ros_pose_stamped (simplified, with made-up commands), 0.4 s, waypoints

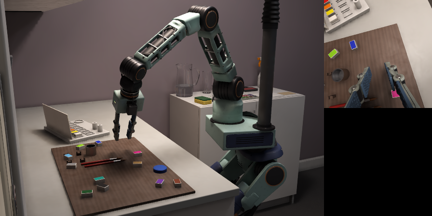R 496 188 78, 13 -40 -91, -96 -28 -1, 37. Base. Camera 534 1446 482, -14 -96 -24, -99 15 -1
pose: {position: {x: 0.4958, y: 0.1882, z: 0.0784}, orientation: {x: 0.780, y: -0.586, z: 0.178, w: 0.125}}
gripper: {position: 0.0367}
base: {forward: 0.0000, left: 0.0000, turn_left: 0.000}

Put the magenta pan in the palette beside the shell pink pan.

pose: {position: {x: 0.4498, y: 0.2411, z: 0.0656}, orientation: {x: 0.771, y: -0.600, z: 0.170, w: 0.129}}
